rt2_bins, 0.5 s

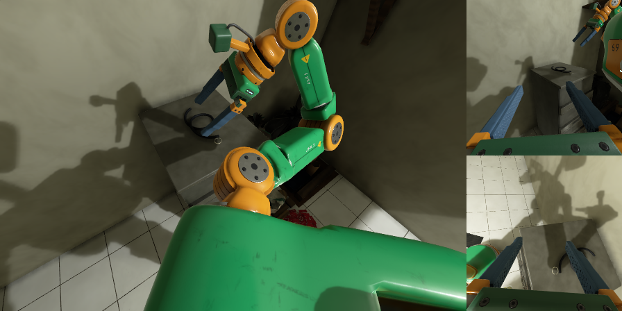R 205 -370 257, 67 11 -74, 41 -88 24, 80. L 316 106 209, 22 -97 -9, -98 -22 2, 80. Camera 89 -102 496, 9 -57 -82, -98 -18 1

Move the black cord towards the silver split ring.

0 170 65 47 165 151 112 0 128 126 127 128 129 128 0
